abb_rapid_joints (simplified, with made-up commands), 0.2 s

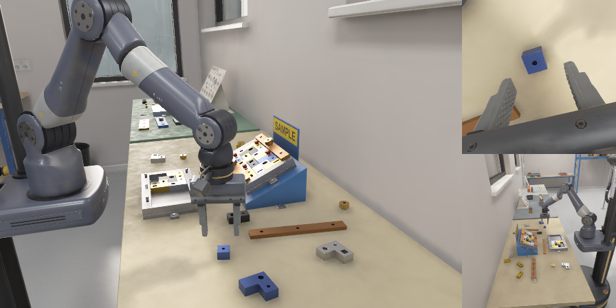R joints 41 49 76 1 55 64, 447 -340 65, 1 0 -100, -96 27 -1, 57. Torso joints 537. Base. Camera 320 -981 457, 22 92 -32, 97 -25 -3
MoveAbsJ [41.5,48.8,76.0,0.6,55.0,63.9], v10, fine, tool0;
g_MoveTo 57.3;
Set_torso [537.3];
Set_base [0.0,0.0,0.0];

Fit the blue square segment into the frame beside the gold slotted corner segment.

MoveAbsJ [42.0,50.8,74.8,0.6,54.2,64.8], v80, fine, tool0;
